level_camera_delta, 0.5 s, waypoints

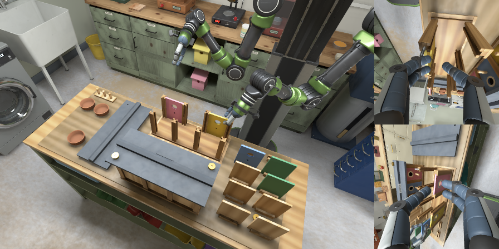R -33 608 873, -36 78 -50, 14 58 80, 21, tips 0 -20 145, 12 19 147, -12 19 147. L 212 716 606, -29 93 23, -45 8 -89, 22, tips 0 20 145, 12 -19 146, -12 -19 146. Base. Camera 936, 3 78 62, 100 -4 0

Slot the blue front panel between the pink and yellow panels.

R500500500500500500499t500500500i500500500m500500500 L624531368501500497500t500500500i500500500m500499500 B500500500
